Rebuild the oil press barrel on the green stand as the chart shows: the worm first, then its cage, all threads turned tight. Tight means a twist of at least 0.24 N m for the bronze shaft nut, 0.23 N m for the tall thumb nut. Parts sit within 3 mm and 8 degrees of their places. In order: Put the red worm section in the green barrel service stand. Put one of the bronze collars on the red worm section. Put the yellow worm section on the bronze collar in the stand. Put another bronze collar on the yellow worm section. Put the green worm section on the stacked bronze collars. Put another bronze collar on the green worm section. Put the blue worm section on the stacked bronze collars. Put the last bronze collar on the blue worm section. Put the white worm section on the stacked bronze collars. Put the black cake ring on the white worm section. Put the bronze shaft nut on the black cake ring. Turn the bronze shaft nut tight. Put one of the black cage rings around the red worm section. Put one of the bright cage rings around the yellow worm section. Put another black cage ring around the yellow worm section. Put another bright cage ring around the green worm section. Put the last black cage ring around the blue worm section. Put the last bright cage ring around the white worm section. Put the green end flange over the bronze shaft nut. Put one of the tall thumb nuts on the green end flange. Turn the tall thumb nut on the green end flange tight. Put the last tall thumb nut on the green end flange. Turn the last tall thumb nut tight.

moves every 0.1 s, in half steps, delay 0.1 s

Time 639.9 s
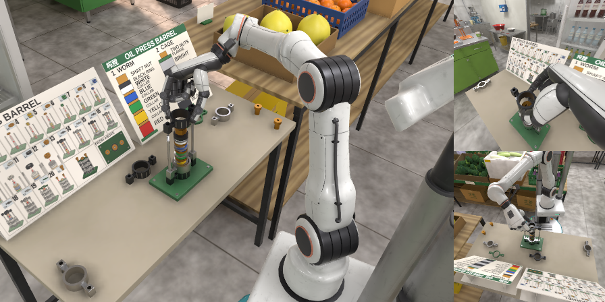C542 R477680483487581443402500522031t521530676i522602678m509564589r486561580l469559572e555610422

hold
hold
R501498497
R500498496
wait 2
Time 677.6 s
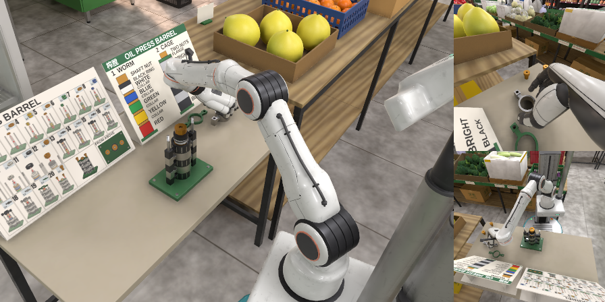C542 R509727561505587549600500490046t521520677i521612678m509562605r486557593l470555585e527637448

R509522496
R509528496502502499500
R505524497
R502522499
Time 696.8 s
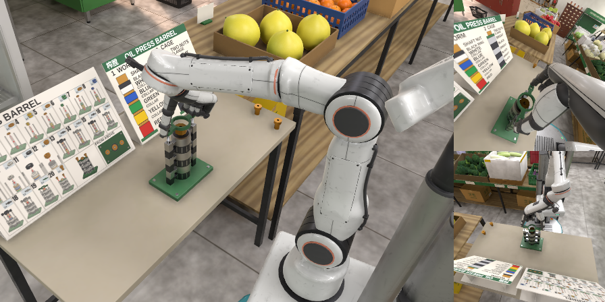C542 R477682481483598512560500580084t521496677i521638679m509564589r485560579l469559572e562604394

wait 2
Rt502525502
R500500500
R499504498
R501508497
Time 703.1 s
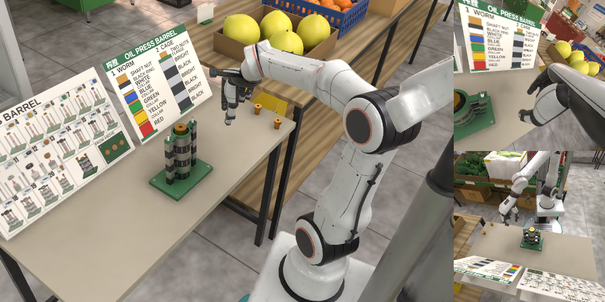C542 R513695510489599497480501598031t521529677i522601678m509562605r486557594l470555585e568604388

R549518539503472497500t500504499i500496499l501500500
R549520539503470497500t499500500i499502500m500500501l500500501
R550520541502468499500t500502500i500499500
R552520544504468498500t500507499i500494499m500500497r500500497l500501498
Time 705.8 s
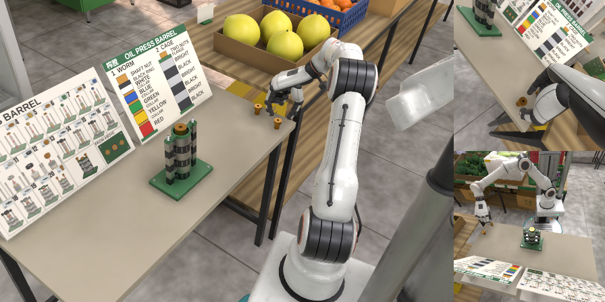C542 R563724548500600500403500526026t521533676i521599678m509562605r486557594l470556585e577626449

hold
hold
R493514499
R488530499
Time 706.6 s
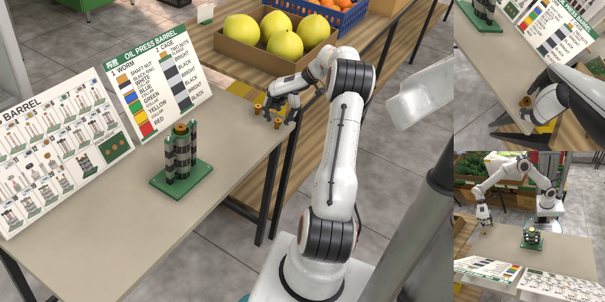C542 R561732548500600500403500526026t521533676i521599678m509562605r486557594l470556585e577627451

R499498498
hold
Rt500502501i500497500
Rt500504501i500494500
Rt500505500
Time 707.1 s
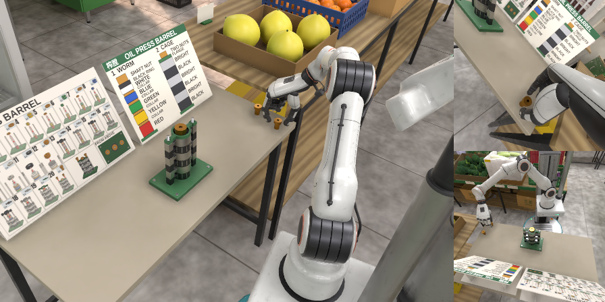C542 R561732548500600500403500526023t521535677i522597678m509561605r486557594l470556585e577627451

Rt500506500i500494500
Rt500505500i500494500
Rt500505500i500494500
Rt500500499i501494500
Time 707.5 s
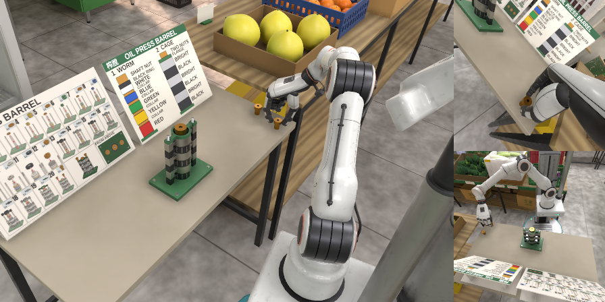C542 R561732548500600500403500526014t522541677i522590679m509561605r486557594l470556585e577627451

Rt500505499i501495499
Rt501516496i502485495m500500497r500501497l500500497
Rt502526492i503477491m500499495r500500496l500500496
Rt503529491i504474490r500500496l501500496
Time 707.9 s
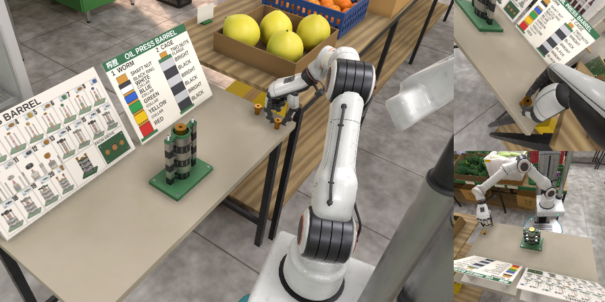C542 R561732548500600500403500526011t520542676i522586678m509561603r486557591l470556582e577627451

Rt504529491m500500495r500500496l501501496
Rt505528491m500500495r500500496
Rm500500496r500501496l501501497
R499494498t506528491m500500496r500501496l500501497
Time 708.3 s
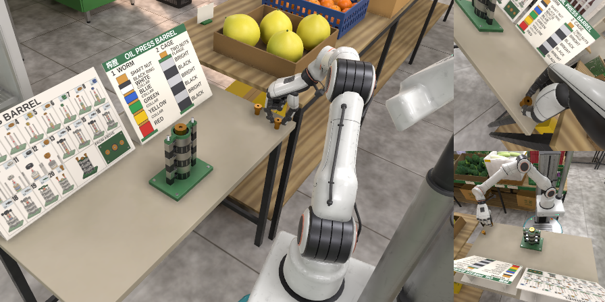C542 R561732548500600500403500526010t519543676i522586678m509561597r486557586l470557578e577627451

R499480498m500500496r500501496l500501497
R498464496m500500496r499501496l500501497
R491448491m500501496l500501497
R483440482499498498500t506528491r499502498
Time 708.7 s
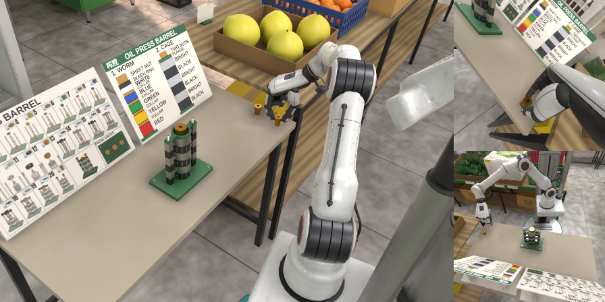C542 R560725548500600501403500526010t520543676i522586678m510562592r486558581l470558574e576625448

R462434465499496498500
R443438449500496500500m500502498r500502499l500501499
R432442439498496501500
R431446437498496501500
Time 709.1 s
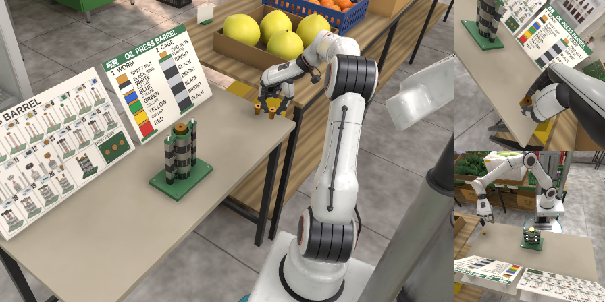C542 R549712538500600501403500523011t520543676i522586678m510564589r486560580l469560572e571617437

R431448437498496501500
R430448435498496501500
R430448435498496501500
R428448436498494501500
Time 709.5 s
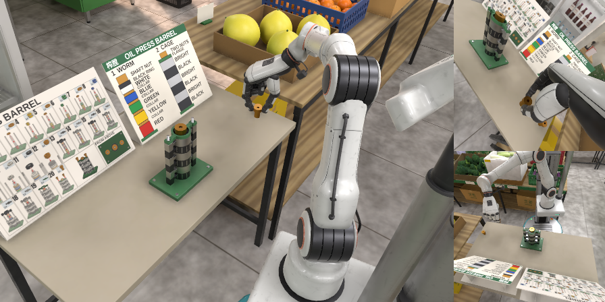C542 R534701525501600501402500521011t521543676i522586678m510564589r486560580l469560572e567610423

R429448438
R429448438498496501500
R431448437498496501500
R430448435498494501500
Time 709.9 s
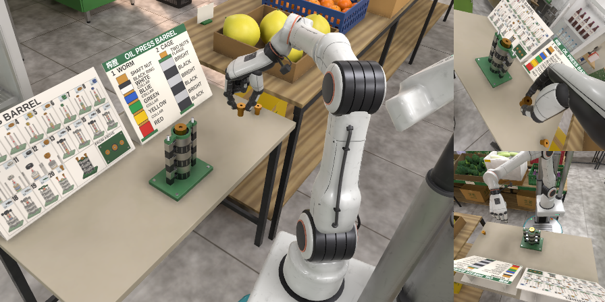C542 R520692514501600501402501518011t521543676i522586678m510564589r486560580l469560572e565607413

R430448435
R429448438499496503500t507528491r499501499
R427450439499496503500
R426456444498496501500
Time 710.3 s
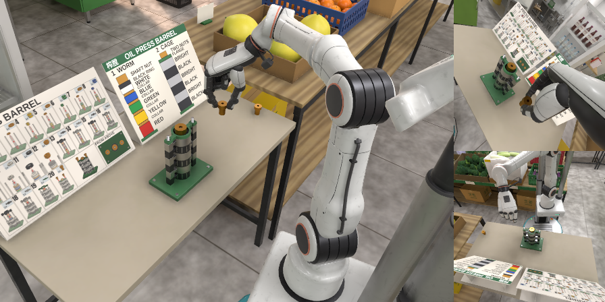C542 R503680499501600501401501514011t522543676i522586678m510564589r485561580l469560572e564605400

R426468455498496501500
R432482468499496503500
R446494483
R459502493
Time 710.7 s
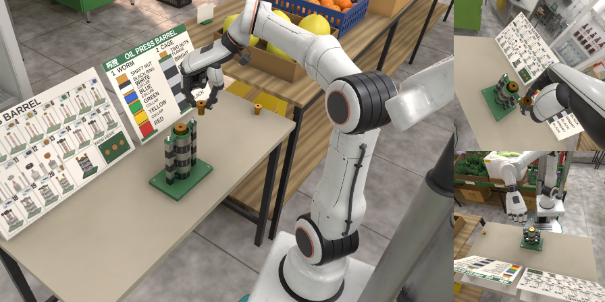C542 R488675492501600501401501512011t523543677i522586678m510564589r485561579l469560572e564605399

R476504500
R491502500
R500498500
hold
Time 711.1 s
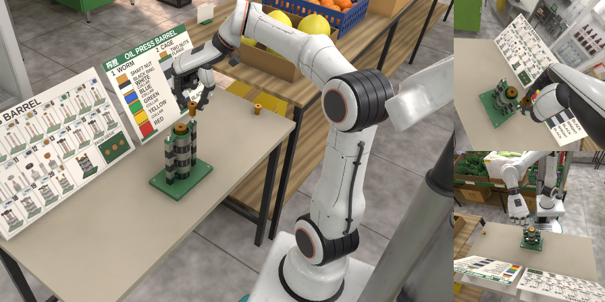C542 R484676492500600500401500512011t523543677i522586678m510564589r485561579l469560572e563605400

hold
hold
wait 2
Rt503528491
R502500499
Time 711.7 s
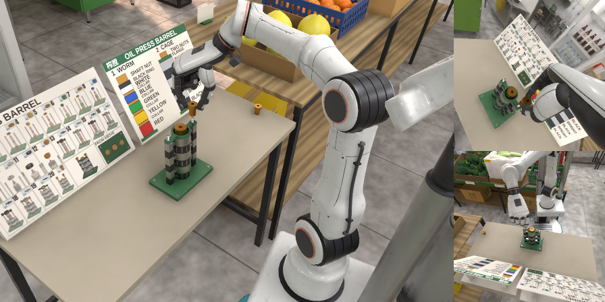C542 R485676492500600500401500512011t523543676i522586678m510564589r485561579l469560572e563605400

hold
R502498499
hold
R500498500
R500504500
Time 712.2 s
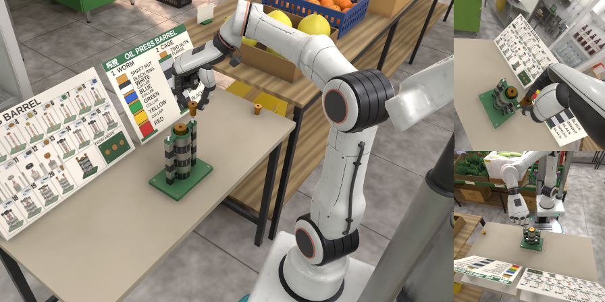C542 R485676492500600500401500512011t521543676i522586678m510564589r485561579l469560572e563605400

R500510500
R500512500
R500510500
R500512500
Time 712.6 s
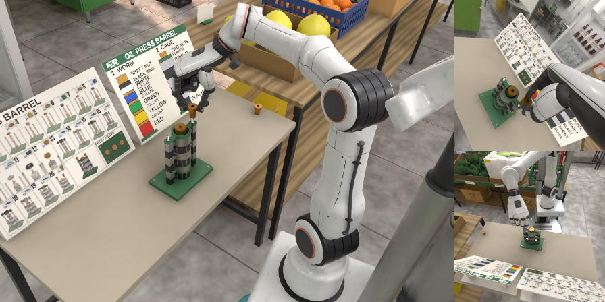C542 R485679492500600500401500512011t521543676i522586678m510564589r485561579l469560572e563605400

R502514499
R502516499
R502514499
hold
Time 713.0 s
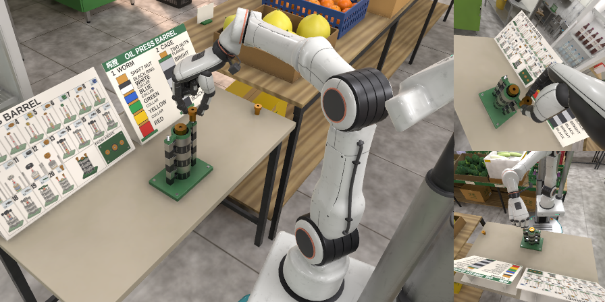C542 R485682492500600500401500512011t521543676i522586678m510564589r485561579l469560572e562605401

hold
hold
R500502500500520500500
R500502500500542500500t506528491i504476491
R502502499502554499500
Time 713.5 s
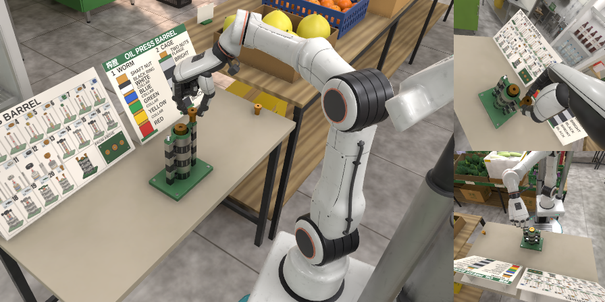C542 R485682492500600500402500522011t521543676i522586678m510564589r485561579l469560572e564604397

R502502499502558499500
R501502497502556499500
R501504497502552499500
R501504497502550499500
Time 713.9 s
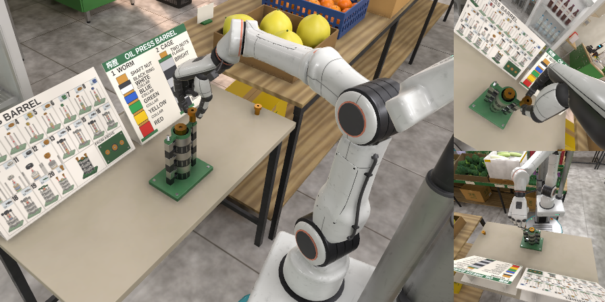C542 R485682493500600500420500560011t522543676i522586678m510564589r485561579l469560572e569604389

R501502497502550499500
R501504497502550499500
R501504497502550499500
R501502497502550499500
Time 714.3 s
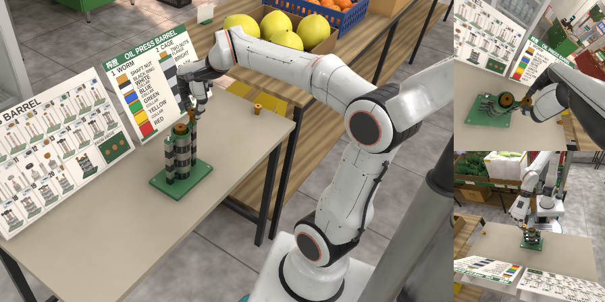C542 R485682493500600500447500585011t522543676i522587678m510564589r485561579l469560572e571604387

R502504499499554498500
R500504500499562498500
R500502500501570497500
R500502500501574497500
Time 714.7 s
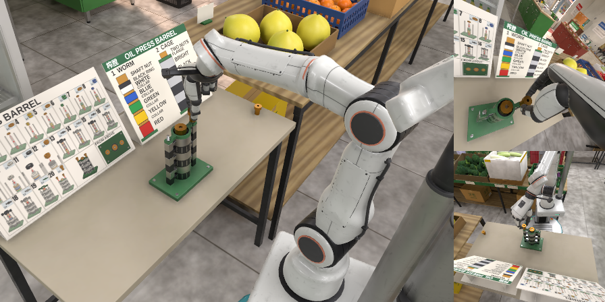C542 R485682492499600500488500599011t522543676i522587678m510564589r485561579l469560572e568604390

R500502500498574496500
R500502500498576496500
R500502500498576496500
R500502500498576496500
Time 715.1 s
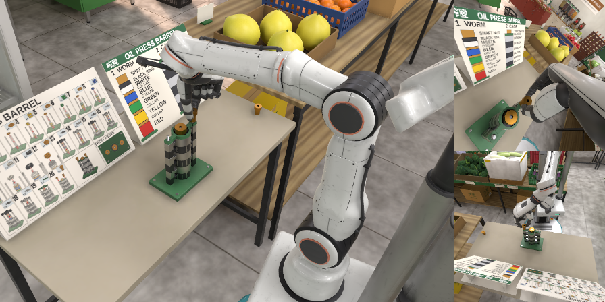C542 R485682492499600501542500591011t522543676i522587678m510564589r485561579l469560572e557605399

R500502500498576496500
R500502500499576498500
R500502500497576499500
R502502499497576499500
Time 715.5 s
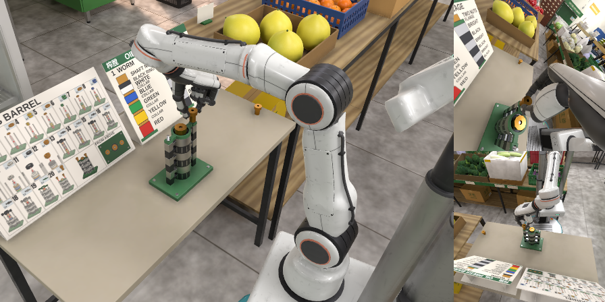C542 R485682492499600501584500553011t522543676i522587678m510564589r485561579l469560572e542610410

R500502500497576499500
R500502500497570499500
R502502499497562499500
R500502500497542499500
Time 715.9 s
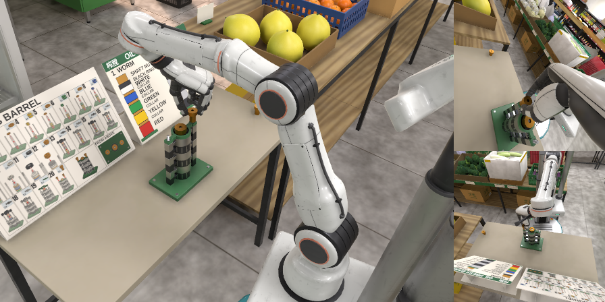C542 R485682492500600501600500503011t522543676i522587678m510564589r485561579l469560572e532617420

R500502500497520499500
R500500500498506501500
hold
hold
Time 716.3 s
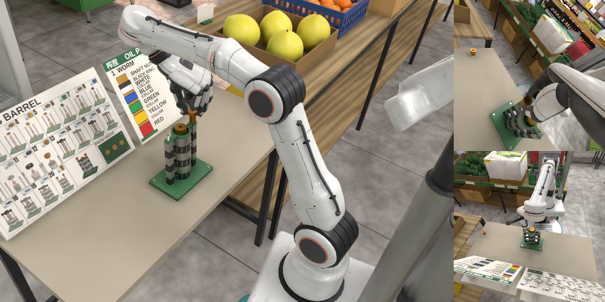C542 R485682492500600500599500489011t522544676i522587678m510564589r485561579l469560572e530618423

Rt503514496i502487496
R500498500500502500500t500501500i500500501
R500498500500504500500t500499500i500501500
R500498500498504501500t501498500i500501500
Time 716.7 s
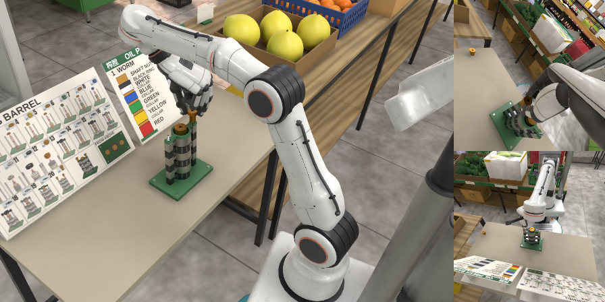C542 R485682492501600500599499487013t521543676i522590679m510564589r485561579l469560572e529619423

Rt501498500i500501499
R502498499500498500500t500497500i500501499
R504500498500478500500t500497500i500504499m500498506r500498505l501497503
R504498498500454500500i499505500m500499506l500498504
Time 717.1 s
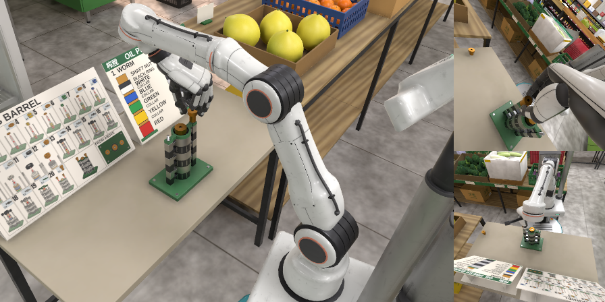C542 R485682492501600499600499493017t522539676i522592678m510564590r485560581l469559573e530618422

R501496497501436502500i499503500m499498511r501496506l501497508
R499496498501428502500t500499500m499500506r500499507l501499505
R501498497503426501500m499501506r500499506
R501496497503426501500i500499500m500500503r500501505l501500502
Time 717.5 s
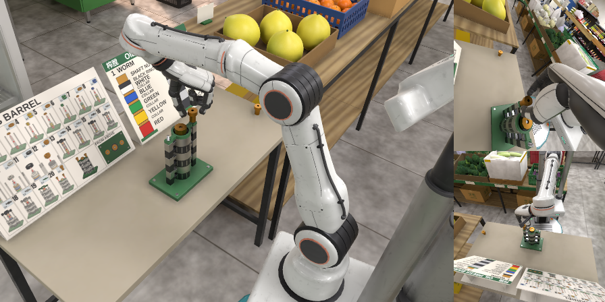C542 R485682492501600499590500543020t522538676i521596678m509562600r486557590l469556580e539611412

R502496499503426501500m500500503r500500503l500500502
R502496499503424501500m500500503r500500503l500500502
R501496497501424502500m500500503l500500502
R501496497502426504500m500500503l501500502
